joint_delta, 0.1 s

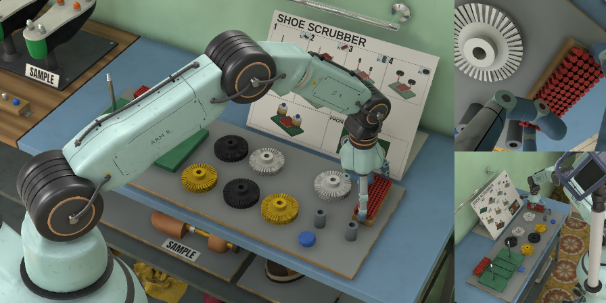R joints 19 57 67 4 49 56, 584 -206 45, 1 0 -100, 23 -97 0, 105, tips 0 26 97, 68 38 146, -68 38 146. Torso joints 280. Base. Camera -464 -836 1274, 52 52 -68, 68 -73 -4

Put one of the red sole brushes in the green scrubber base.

R498480515499504503485t500499498i492498502m508499502 B500500500
